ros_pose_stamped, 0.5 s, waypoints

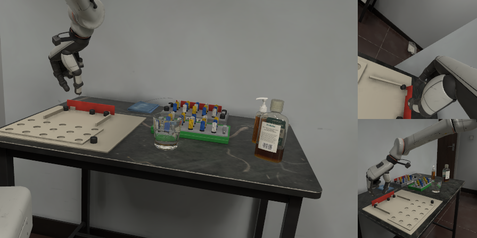R 876 -110 842, 19 -21 -96, 73 68 0, 20, tips 21 37 177, 22 95 178, 9 62 105, -14 57 94, -31 55 85. Base. Camera -288 -203 1078, 93 -24 -27, -22 -97 9
pose: {position: {x: 0.8757, y: -0.1101, z: 0.8423}, orientation: {x: 0.395, y: 0.907, z: -0.056, w: 0.132}}
gripper: {position: 0.0203}
thumb: {thumb_x: 0.0214, thumb_y: 0.0369, thumb_z: 0.1768}
index: {index_x: 0.0216, index_y: 0.0950, index_z: 0.1784}
middle: {middle_x: 0.0088, middle_y: 0.0620, middle_z: 0.1053}
ring: {ring_x: -0.0140, ring_y: 0.0573, ring_z: 0.0938}
little: {little_x: -0.0306, little_y: 0.0554, little_z: 0.0847}
base: {forward: 0.0000, left: 0.0000, turn_left: 0.000}

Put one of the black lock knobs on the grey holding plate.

pose: {position: {x: 0.8904, y: -0.0840, z: 0.8146}, orientation: {x: 0.359, y: 0.921, z: -0.053, w: 0.140}}
gripper: {position: 0.0208}
thumb: {thumb_x: 0.0216, thumb_y: 0.0366, thumb_z: 0.1769}
index: {index_x: 0.0212, index_y: 0.0957, index_z: 0.1784}
middle: {middle_x: 0.0087, middle_y: 0.0619, middle_z: 0.1052}
ring: {ring_x: -0.0140, ring_y: 0.0573, ring_z: 0.0939}
little: {little_x: -0.0303, little_y: 0.0554, little_z: 0.0848}
